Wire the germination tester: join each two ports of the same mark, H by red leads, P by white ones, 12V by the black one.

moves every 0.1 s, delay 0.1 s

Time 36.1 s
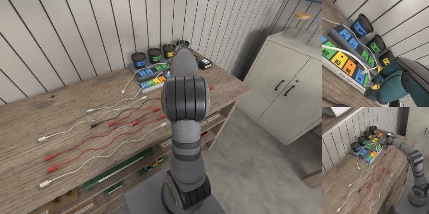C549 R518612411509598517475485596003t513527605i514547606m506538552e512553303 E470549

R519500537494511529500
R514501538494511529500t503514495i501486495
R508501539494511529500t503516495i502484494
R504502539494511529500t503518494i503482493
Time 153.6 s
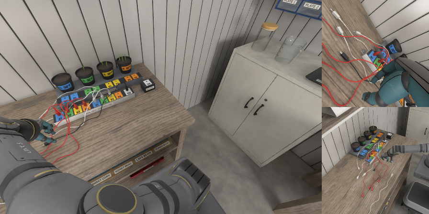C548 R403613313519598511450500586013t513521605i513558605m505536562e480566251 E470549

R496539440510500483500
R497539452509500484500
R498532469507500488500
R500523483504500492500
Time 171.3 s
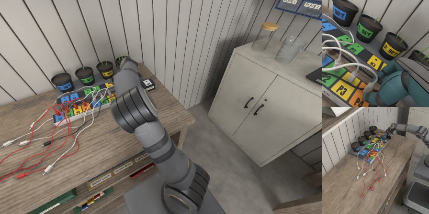C549 R442626393479597488450500586014t512521605i512557606m505537558e484563304 E470549

R494473484
R486469472499499501500m500500502
R479471457498495502500m500500502e510483471
R472477446496492504500
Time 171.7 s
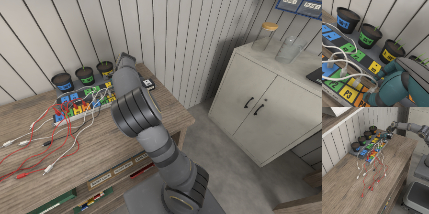C549 R440618387479597488449500586014t512521604i513558605m505537560e486559299 E470549

R469486439494489505500
R467493436493488505500m500500501
R467498434492487506500
R466500434492486506500
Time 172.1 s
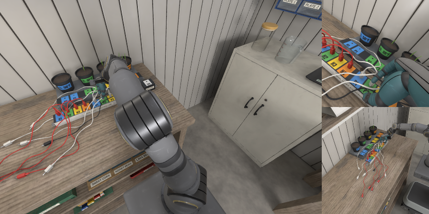C549 R430614368476595480440501580014t512521604i513558605m505537561e491554290 E470549

R466500434492486506500
R466500434492486506500
R466500434492486507500
R466501434492486507500
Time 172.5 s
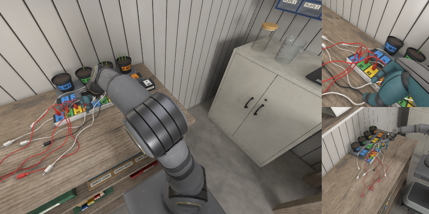C549 R419614347473591469429503570014t512521604i513558605m505537562e496551285 E470549

R466505434492486507500
R466510434493486507500
R467521436493486506500e487503493
R468530438493486506500e480507493
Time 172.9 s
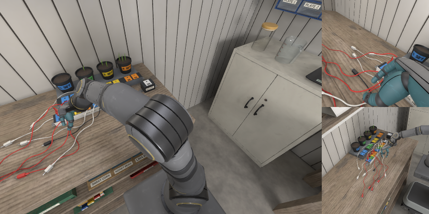C549 R407616326472586458419502558014t512521604i513558605m505537562e498550283 E470549

R473537447492487506500e474510496
R478537458493488506500
R486531473494491505500
R492522485
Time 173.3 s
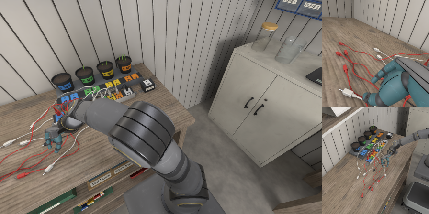C548 R399626309474581447411501546014t512521604i513558605m505537562e491553282 E470549

R497513494498497502500
hold
hold
hold
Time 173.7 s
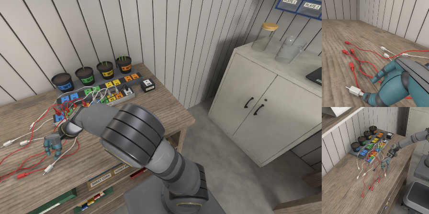C549 R397631306474579445410500543014t512521604i513558605m505537562e487555283 E470549

hold
R497506494492500504500
R494512489484501508500
R491518484477501511500
R491519485476502511500
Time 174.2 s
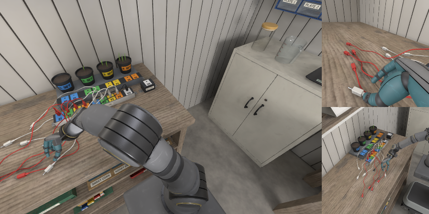C548 R396632305472575440409500542014t512521604i513558605m505537562e485556283 E470549

R494519489482501509500
R497517495
R499514498
R500510500
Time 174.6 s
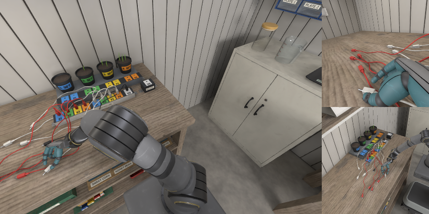C549 R394638300464557426410500543014t512521604i513558605m505537562e479561287 E470549

hold
hold
hold
hold
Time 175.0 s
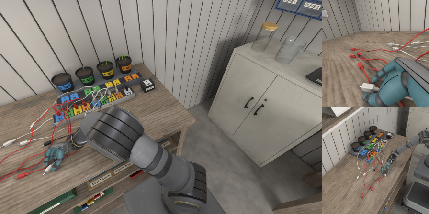C549 R393640300464556426410500543014t512521604i513558605m505537562e477562288 E470549

Rt500504501i500494500
hold
Rt500504500i500494500
Rt500506500i501494500
Rt500506500i501494500
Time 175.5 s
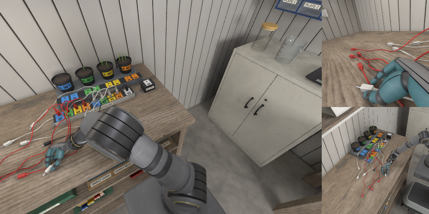C549 R393640300464556426410500543007t513525605i513552606m505537562e477562288 E470549

Rt500505500i501494500
Rt500500499i501493500
Rt500509497i501490497
Rt502518494i503482493m500500497
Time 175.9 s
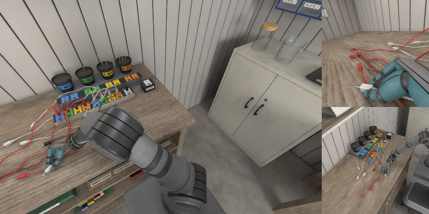C549 R393640300464556426410500543004t513526605i514548607m505537562e477562288 E470549

Rt502525491i504478489
R501496500
R501490500m500500497
R501480504502500499500
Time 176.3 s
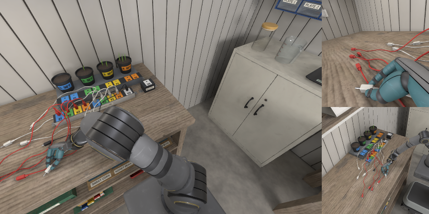C549 R393640300464556426410500543001t511529605i514547606m505537559e477562288 E470549

R501467512505501497500m500500497
R503458525509501495500
R505452541512501494500
R508450556514500493500m500500498e514491500
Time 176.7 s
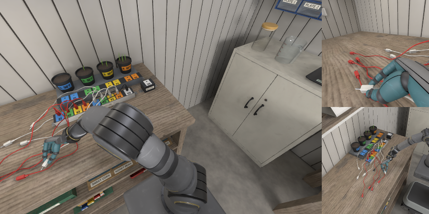C548 R394630304465562429410500544001t510529605i514547606m505537556e482558287 E470549

R511449565515501492500
R515450569516501492500
R518452570516501491500t506523491m500501498
R522459569516501491500
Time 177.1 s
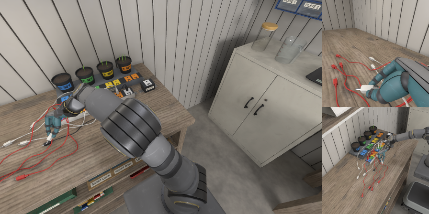C549 R397615324471575440410500544001t510529605i514547606m505537554e486556287 E470549

R525468568516501491500
R528478567516501492500
R531487565516501492500
R534493563516500492500
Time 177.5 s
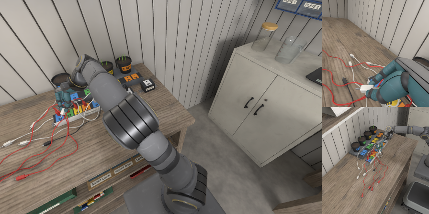C549 R405606345478586455411501545001t510529605i514547606m505538553e485558292 E470549

R538497561516501492500e495510518
R541499559516501492500
R543499557516501492500
R546499555516501492500
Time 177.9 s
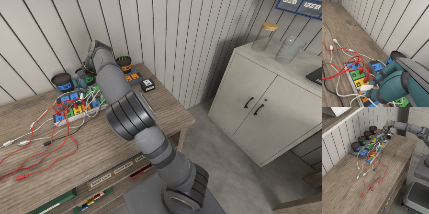C549 R417605365486594470411501546001t510529605i514547606m505538553e483561298 E470549

R548499553516500491500
R551499551517500491500
R553499549517500491500
R555499546516501492500
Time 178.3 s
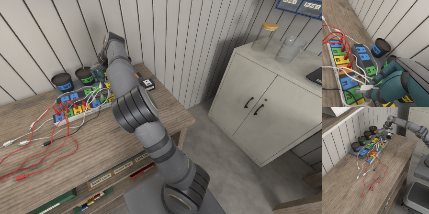C549 R433605382495599487412501547001t510529605i514547606m505538553e485562304 E470549

R557500544516501492500e508500509
R558500542516501492500e508499508
R559500541516501491500e508499508
R559499540516501491500e510499509
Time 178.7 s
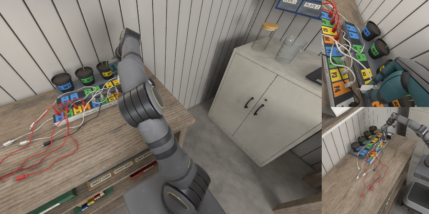C549 R451605396504600505412501548001t510529605i514547606m505538553e488562307 E470549

R559500540516501491500e511500510
R552500544516501492500e509506515
R539501550516501492500e505515524
R516503554516501492500
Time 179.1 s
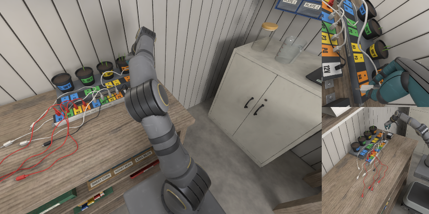C549 R469605409513597522413501549001t510529605i514547606m505538553e491563310 E470549

R488507553517500491500
R469515546516500492500
R460525537516500492500
R464532526514500493500
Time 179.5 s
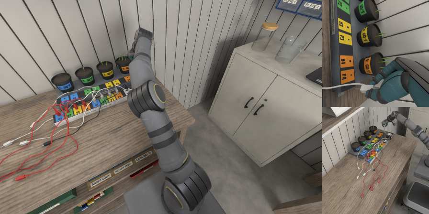C549 R467607426522590537413501549001t510529605i514547606m505538553e490571319 E470549

R473537516511500495500
R484534509507500497500
R492527504
R497517502
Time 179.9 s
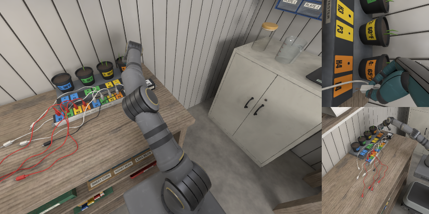C549 R459618432527584547413501550001t510529605i514547606m505538553e485578322 E470549

R499508500501500500500
R500503500
hold
hold
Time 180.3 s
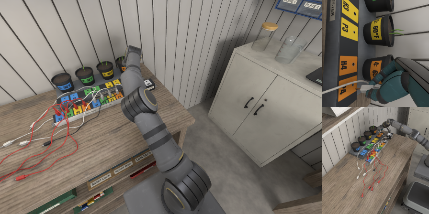C549 R459621432528583548413500550001t510529605i514547606m505538553e484579322 E470549

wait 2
R501501498501500504500
R501502497502500508500
R501502496503500512500
R501503496502500512500e507487494
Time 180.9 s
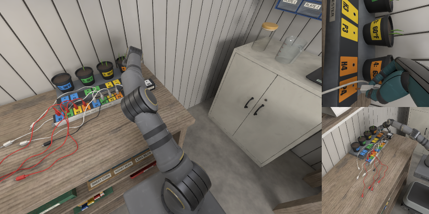C549 R459622431525584549413497550001t510529605i514547606m505538553e484577321 E470549

R501505501502500509500
R500508505501500505500
R500507507
R499506504
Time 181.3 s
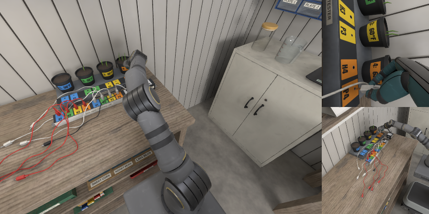C549 R458623431516585551414487549001t510529605i514547606m505538553e486575320 E470549

R500505501
hold
R501503500
Rt507523491
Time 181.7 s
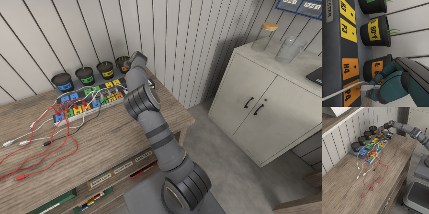C549 R458625432515585551414486549001t510529605i514547606m505538553e486576321 E470549

R501502500
hold
hold
hold
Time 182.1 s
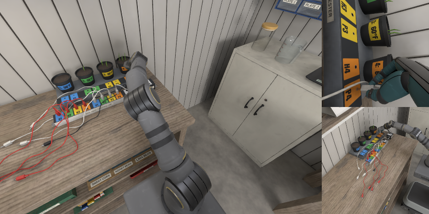C549 R458625432515585551414486549001t510529605i514547606m505538553e486576321 E470549

hold
R501504501t508522491i504480491
R501506501
R502508501
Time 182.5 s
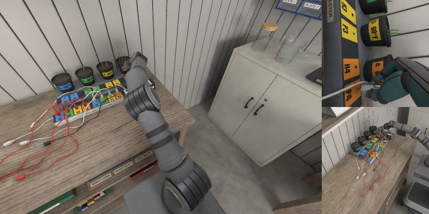C549 R458625432515585551414486549001t510529604i513547606m505538553e486576321 E470549

R502509501t507521492i504481491
R501510501
R501509501
R501510501
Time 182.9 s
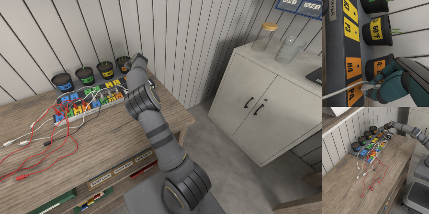C548 R458626432515584551414486549001t510529604i513548606m505538553e486576321 E470549

R501511501
hold
hold
R500507502
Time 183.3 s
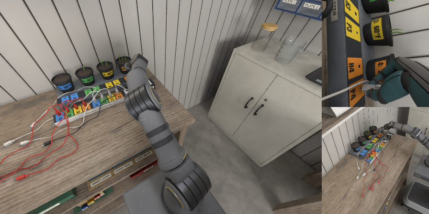C548 R458627432515584552414485549000t509530604i513548606m505538553e486576322 E470549

R500505502
R500504502t508519493
hold
hold
hold
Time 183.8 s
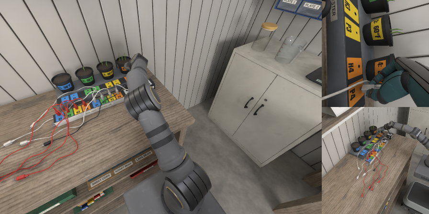C548 R458626432515584551414486549001t510530604i513548606m505538553e486576321 E470549

R500502501t506515495i503485494
R501500500499502501500t502505499i501495499
R501498501495508507500t500499500i500501500
R502497502489516514500t500499500i499501500
R502496503485522520500t500498500i499501500
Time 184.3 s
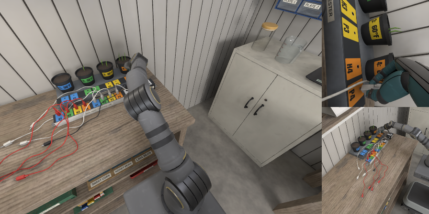C549 R459626432514586549417484553003t509528604i514550606m505538553e486576321 E470549

R503494504483526522500t500498500i499502500
R503494504482527523500t501495500i499506499m500500501
R503493504482527523500t502494500i499507499m500501503
R504494504482527523500t503496500i500506499m500499505
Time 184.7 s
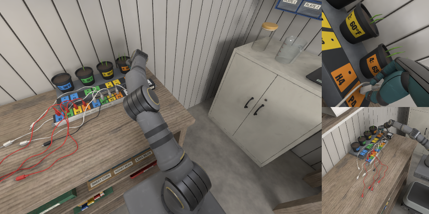C549 R459625432503595529439479576008t509525604i513553606m505538553e485579322 E470549

R504493504482527524500t502499500i500502500m500498508
R505494503482527524500m500499506
R505494503482526522500t501501500i500499500m500500505
R504496502487519516500m499500506
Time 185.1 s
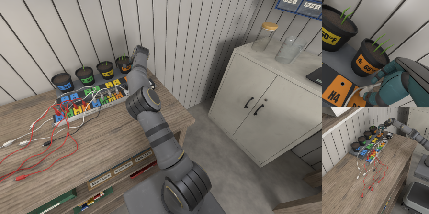C549 R459623433484598512469483594012t512522604i513557606m505537561e486582325 E470549

hold
Rm500500501
R500499500499501502500m500500498
hold
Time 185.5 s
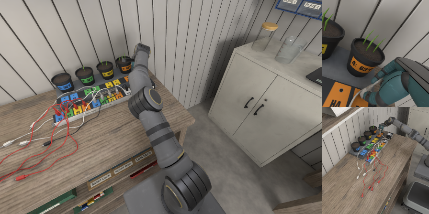C549 R460622433475597506483489598011t512523604i513556605m505537565e487583327 E470549

hold
R500500501t500503500i500497500m500500499
R501501501t500505500i500495500
hold
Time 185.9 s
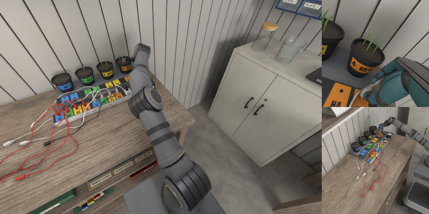C549 R460622433474596506483489598009t512524604i513555605m505536563e487583327 E470549

R501501501t500505500i500495500
R501501500t500505500i500495500
R500502500i501495500
R500504500t500505500i501494500
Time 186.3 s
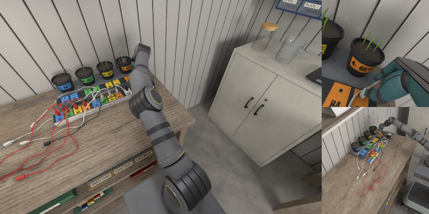C549 R460623433474596506483489598001t513529605i513550606m505536562e488584327 E470549

R500505500t500506500i501494500
hold
R500505501t500507500i500498499
Rt500506498i501491498
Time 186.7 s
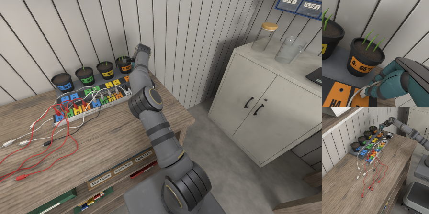C548 R460623433474596507483489598000t513532606i514548607m505536562e487583327 E470549

Rt500511496i502487496m500500498
hold
Rm500500497
Rm500500497
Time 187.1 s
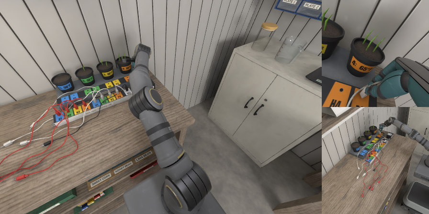C548 R460623433474596506483489598000t514533605i514546606m505536560e487583328 E470549

hold
R500504501
R500503501m500500497
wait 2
R500505501
R500507501m500501499
R500510501
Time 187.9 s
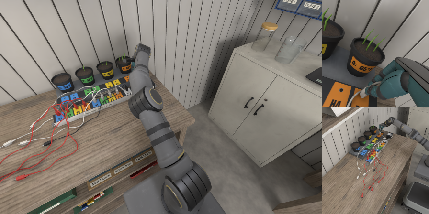C548 R460623433474596507483489598000t514532605i514546606m505537555e487583327 E470549

R500512501
R500515502
R499518502
R499519502e494507500
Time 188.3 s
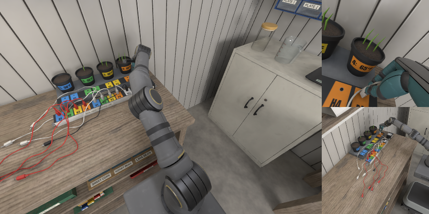C548 R460623433474596507483488598000t514533605i514546606m505537555e487583328 E470549

R499517502
R499517502
hold
R499513503
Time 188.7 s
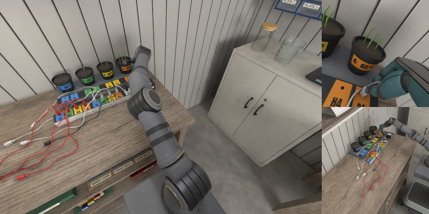C548 R460624434474596507483488598000t514534605i514547607m505537555e486584328 E470549

R499508503
R499506503
hold
hold
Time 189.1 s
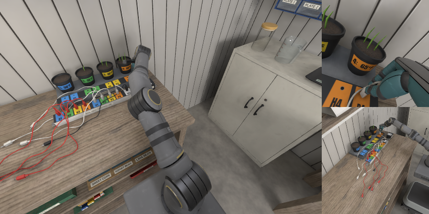C548 R460624433474596506483489598000t514533605i514547606m505537555e486584328 E470549

hold
R500503501
R501500500t499507498i501491497m500500501
R501499500t499498499i500500499m500499504
Rt499491499i499509499m500500505
